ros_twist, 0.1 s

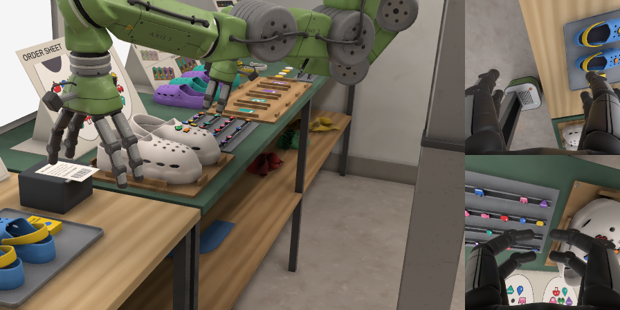R 487 -160 95, 20 7 -98, -20 98 3, 19, tips 19 -18 130, 18 17 131, -18 17 130, -18 -17 130. L 414 594 227, 0 -1 -100, 97 -26 0, 126, tips 18 74 147, 18 -74 147, -18 -74 147, -18 74 147. Base. Camera -87 1448 626, 28 -89 -36, -95 -32 4

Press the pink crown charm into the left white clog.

right_twist: {linear: {x: -0.027, y: -0.105, z: -0.132}, angular: {x: -0.07, y: 0.21, z: -0.52}}
right_gripper: {position: 0.019}
right_thumb: {thumb_x: 0.000, thumb_y: 0.000, thumb_z: 0.000}
right_index: {index_x: 0.000, index_y: 0.000, index_z: 0.000}
right_middle: {middle_x: 0.000, middle_y: 0.000, middle_z: 0.000}
right_ring: {ring_x: 0.000, ring_y: 0.000, ring_z: 0.000}
left_twist: {linear: {x: 0.000, y: 0.000, z: 0.000}, angular: {x: 0.00, y: 0.00, z: 0.00}}
left_gripper: {position: 0.126}
left_thumb: {thumb_x: 0.000, thumb_y: 0.000, thumb_z: 0.000}
left_index: {index_x: 0.000, index_y: 0.000, index_z: 0.000}
left_middle: {middle_x: 0.000, middle_y: 0.000, middle_z: 0.000}
left_ring: {ring_x: 0.000, ring_y: 0.000, ring_z: 0.000}
cmd_vel: {linear: {x: 0.000, y: 0.000}, angular: {z: 0.00}}
